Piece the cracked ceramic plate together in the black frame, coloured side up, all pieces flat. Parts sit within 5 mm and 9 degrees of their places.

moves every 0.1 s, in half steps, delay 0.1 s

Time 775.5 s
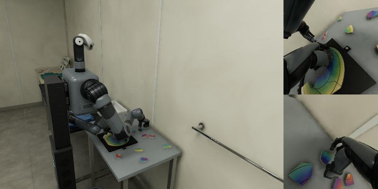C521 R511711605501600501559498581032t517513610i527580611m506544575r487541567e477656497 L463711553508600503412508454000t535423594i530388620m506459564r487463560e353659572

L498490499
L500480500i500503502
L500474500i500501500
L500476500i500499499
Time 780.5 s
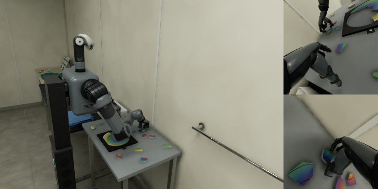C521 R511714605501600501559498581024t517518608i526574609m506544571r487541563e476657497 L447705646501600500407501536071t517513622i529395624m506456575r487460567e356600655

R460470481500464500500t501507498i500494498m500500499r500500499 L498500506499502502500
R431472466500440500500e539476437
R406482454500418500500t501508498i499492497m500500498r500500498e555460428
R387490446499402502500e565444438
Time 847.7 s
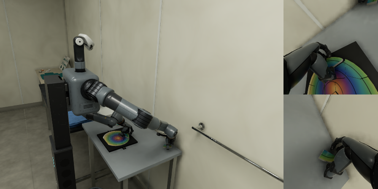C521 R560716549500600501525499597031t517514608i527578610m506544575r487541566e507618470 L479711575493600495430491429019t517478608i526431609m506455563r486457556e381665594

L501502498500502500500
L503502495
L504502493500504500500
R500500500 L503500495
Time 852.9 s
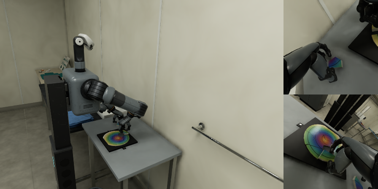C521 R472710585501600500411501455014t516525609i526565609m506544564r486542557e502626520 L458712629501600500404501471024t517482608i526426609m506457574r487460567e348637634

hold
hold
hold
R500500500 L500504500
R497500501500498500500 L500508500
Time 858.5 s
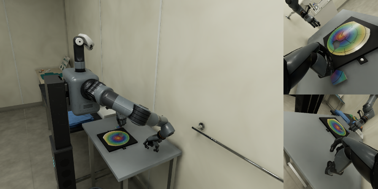C521 R526706522500600500421500561020t517521608i526571609m506544575r487541566e503606455 L463707604500600499438501578000t517460607i524449609m506456573r487460565e382611658

L489498527498506499500m500500497
L483500547497510498500r500499498
L476500568497514498500
L469498583497518498500
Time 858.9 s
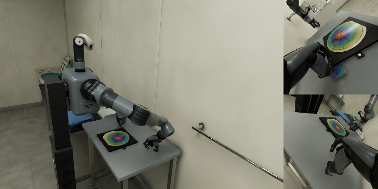C521 R526706522500600500421500561020t517521608i526571609m506544575r487541566e503606455 L461707609501600498441502581000t517460607i524449609m506456569r487459562e382607659

L471498579495518497500
L475498567495518497500
L482498546497512498500
L491500525497506501500t501499499
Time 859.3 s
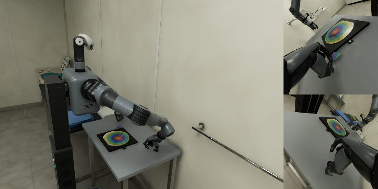C521 R526706522500600500421500561020t517521608i526571609m506544575r487541566e503606455 L455706625503600495452506587000t517460607i524449609m506456569r487459561e377603659

L496502509
L499500502500502500500
hold
hold
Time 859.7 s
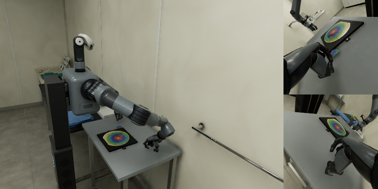C521 R526706522500600500421500561020t517521608i526571609m506544575r487541566e503606455 L454706629503600494455507589000t517461607i524450609m506456569r487459561e376604659

L500500500
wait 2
Li500500501
Lt514491501i501485509m500501509r500501502
Lt534479498i504450512m500490537r501502521
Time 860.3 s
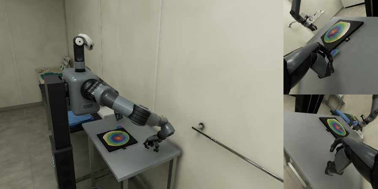C521 R526706522500600500421500561020t517521608i526571609m506544575r487541566e503606455 L454706629504600494455507589000t518461607i524449610m506456569r487459561e376604659

Lt542465488i507427498m500445555r499474552
Lt532455475i508428477m500401529r494421549
Lt506455469m500404493r491401515
Lt495470477
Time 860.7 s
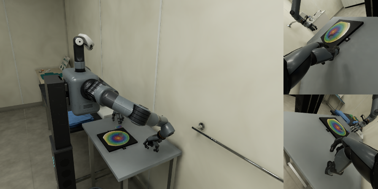C521 R526706522500600500421500561020t517521608i526571609m506544575r487541566e503606455 L454706629504600494455507589028t567420592i532368606m506382624r484410622e376604659

Lt493488491i500499499m500489492
Lt495499502i499505506m500513510
Lt494509511i498517515m500562520r503532516
Lt488515515i498520516m500598489r508584506
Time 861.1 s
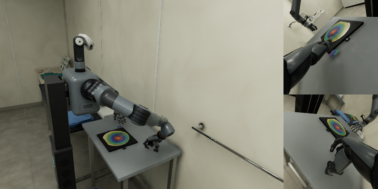C521 R526706522500600500421500561020t517521608i526571609m506544575r487541566e503606455 L454706629504600494455507589024t560400577i533361600m506357610r479361603e376604659

Lt480518513i497522515m500586448r508596464
Lt481515509r504561439
Lt488509504i499509504
Lt496505503i500504502
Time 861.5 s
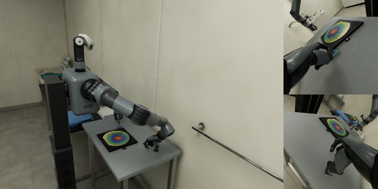C521 R526706522500600500421500561020t517521608i526571609m506544575r487541566e503606455 L454706629504600494455507589000t538419594i530387620m506460572r487463568e376604659

Lt499502500i500502501m500499494
L500502500t499501500
L500512500t499500500
L500522500t499500500
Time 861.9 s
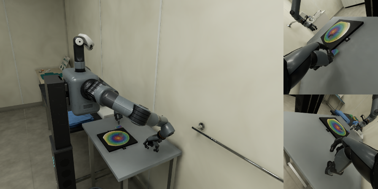C521 R526706522500600500421500561020t517521608i526571609m506544575r487541566e503606455 L454707629504600494455507589000t536423595i530390621m506460565r487462560e376604659

L500528500
L498528499
L498524499
L500516500
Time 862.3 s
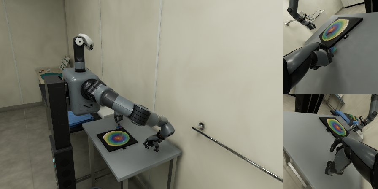C521 R526706522500600500421500561020t517521608i526571609m506544575r487541566e503606455 L454712628503600494455507589000t535423595i530390621m506460565r487462560e378608659

hold
Li500501500
L499506504
L498504511i500502500
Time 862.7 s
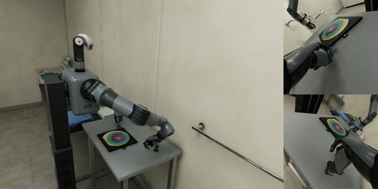C521 R526706522500600500421500561020t517521608i526571609m506544575r487541566e503606455 L454713629504600493455508589000t535423595i530388620m506460565r487462560e378609658

L495502518i500503501
L493502524502498501500
L496502521
L497502512i500504502
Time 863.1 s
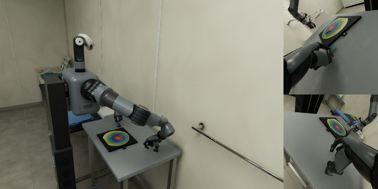C521 R526706522500600500421500561020t517521608i526571609m506544575r487541566e503606455 L453714632504600493455508589000t535423595i530387619m506460565r487462560e377609658

L498502506i499505502
Li499506502
L499496502i499507503
L499490502i499507503
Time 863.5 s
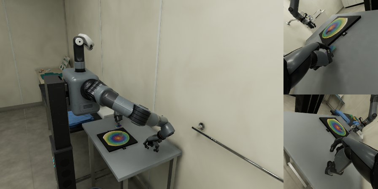C521 R526706522500600500421500561020t517521608i526571609m506544575r487541566e503606455 L453713633504600493455508589000t535423595i530388619m506460565r487462559e377609658

L501482503e499480504
L500476500
L500476500i500498499
L500482500i500496499
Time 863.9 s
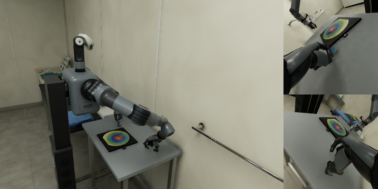C521 R526706522500600500421500561020t517521608i526571609m506544575r487541566e503606455 L453710633504600494454507589000t535423595i529394622m506460565r487462559e377606659

L500490500i500496499
Li500498499
hold
hold
Lt500501500
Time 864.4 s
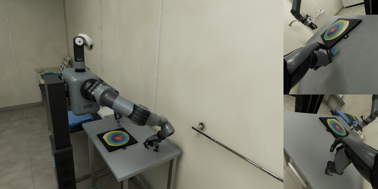C521 R526706522500600500421500561020t517521608i526571609m506544575r487541566e503606455 L453708633503600494454507589000t535423595i530390621m506460565r487462559e376604659

Lt500510511i500501501m500500501
Lt497529524i500502502m500499504r500500502
Lt489564530i499504503m500499506r500499504
Lt486570519m500497508r500499505
Lt487553505m500497507r500498504
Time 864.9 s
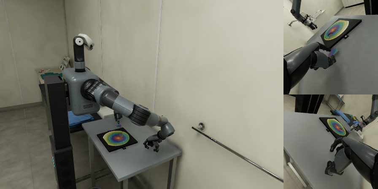C521 R526706522500600500421500561020t517521608i526571609m506544575r487541566e503606455 L453708633503600494454507589010t532452619i529391622m506459568r487462561e376604659

Lt492528497i500502501r500498504
Lt495517495
Lt497511497
L500496500t499497499i500504501
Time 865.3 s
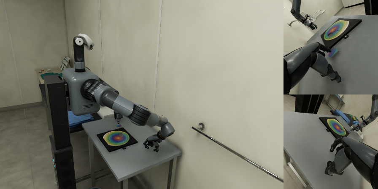C521 R526706522500600500421500561020t517521608i526571609m506544575r487541566e503606455 L453708633503600494454507589064t518506624i529395624m506456575r487460567e376604659

L500488500t499488501i499509501
L501484498t500485498i499512501
L503490492500494500500t500486491i499512497
L507498486502482501500t500487485i499512492
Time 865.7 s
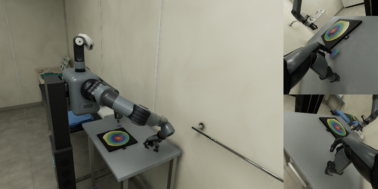C521 R526706522500600500421500561020t517521608i526571609m506544575r487541566e503606455 L453706633503600494454507589052t517499623i528404625m506456575r487460567e375603659

L513504473505466503500t500489487i499512486
L518506462507454504500t500496493i499511487e511474505
L518506462503456502500t500497497i500504493e516474506
L515506469502464501500t500497499i500503497e506494502
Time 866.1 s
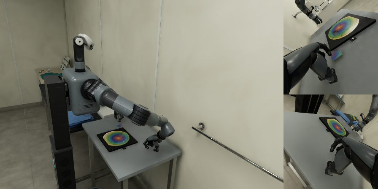C521 R526706522500600500421500561020t517521608i526571609m506544575r487541566e503606455 L455707628502600497436503576029t517484608i527422612m506456575r487460567e376600660

L512510472502472501500t500498500i500499500e480528494
L510512471502474501500t500494499i499505498m500500498r500500498e466552487
L507512476502474501500t500499500i500501500m500501500r500500499
L507508483502478501500t500497500i499505499m500500498r500500498
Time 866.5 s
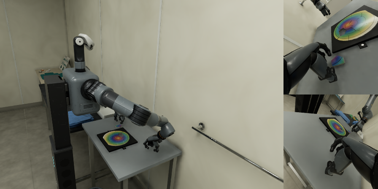C521 R526706522500600500421500561020t517521608i526571609m506544575r487541566e503605455 L458708621501600499420501560025t517481607i527424609m506456575r487459567e374604659

L506508492502486501500t500502501i500500501m500500501r500500501
L504510498501494498500t500502500
L500510500501498498500
L500510500
